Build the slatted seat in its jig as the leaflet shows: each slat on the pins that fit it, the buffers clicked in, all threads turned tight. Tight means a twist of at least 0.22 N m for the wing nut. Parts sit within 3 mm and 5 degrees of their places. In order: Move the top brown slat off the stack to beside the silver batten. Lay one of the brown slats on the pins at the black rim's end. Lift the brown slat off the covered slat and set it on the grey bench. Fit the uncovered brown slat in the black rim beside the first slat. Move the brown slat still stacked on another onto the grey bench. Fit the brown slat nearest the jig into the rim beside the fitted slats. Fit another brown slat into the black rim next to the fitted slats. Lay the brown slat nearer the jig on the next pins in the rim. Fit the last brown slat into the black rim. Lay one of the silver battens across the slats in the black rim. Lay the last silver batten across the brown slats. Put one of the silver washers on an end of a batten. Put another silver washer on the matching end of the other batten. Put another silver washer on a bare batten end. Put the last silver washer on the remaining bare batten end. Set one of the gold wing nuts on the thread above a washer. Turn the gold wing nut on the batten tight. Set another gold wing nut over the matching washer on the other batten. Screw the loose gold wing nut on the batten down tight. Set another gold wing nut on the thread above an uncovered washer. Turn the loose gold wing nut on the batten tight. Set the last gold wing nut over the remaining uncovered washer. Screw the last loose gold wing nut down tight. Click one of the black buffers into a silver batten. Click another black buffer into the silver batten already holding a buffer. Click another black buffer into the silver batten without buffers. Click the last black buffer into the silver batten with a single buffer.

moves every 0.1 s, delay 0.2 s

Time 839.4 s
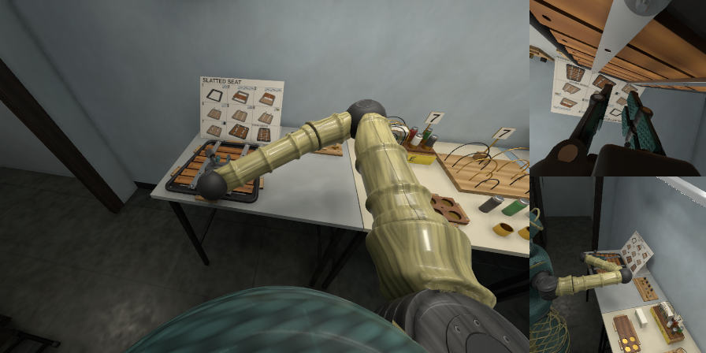C545 R462625397495540591400500495028e577572379 E482545

R555500531500510499500
R555500531500511499500
R555499531500511500500
R555499531500511500500e538502483
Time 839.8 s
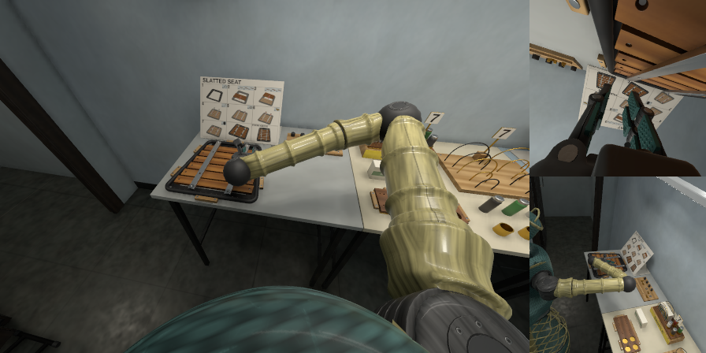C545 R487626411510540591401500510031e597571374 E482545

R555499531500510500500e535504482
R555500532500510500500
R554500531500510500500
R554498531501510500500
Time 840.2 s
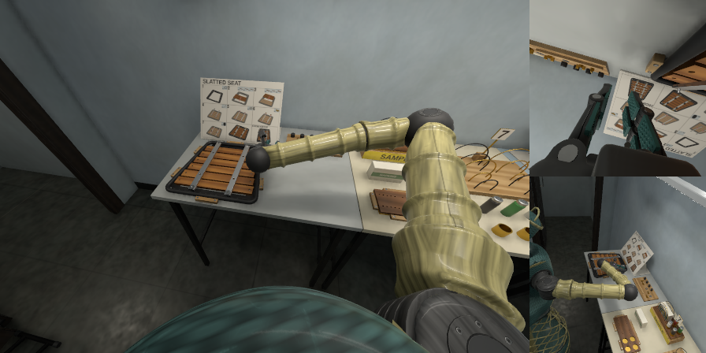C545 R511626425524541588404500526031e614572366 E482545

R555500530501510500500
R555500531500511500500
R554500531500511499500
R550503529500509499500
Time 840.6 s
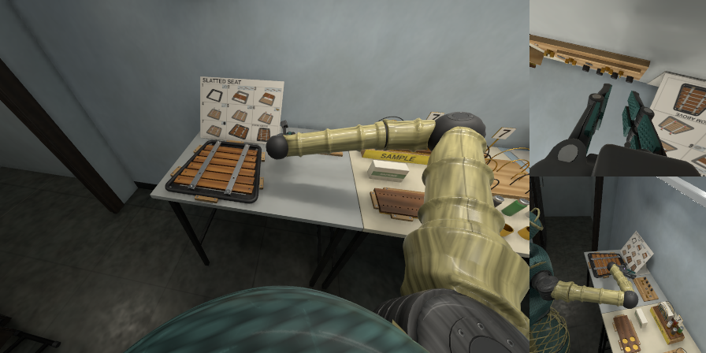C545 R536626439537540584409499541031e626571358 E482545

R545507525500506500500
R536510520500503500500e513508490
R526511514
R514509508
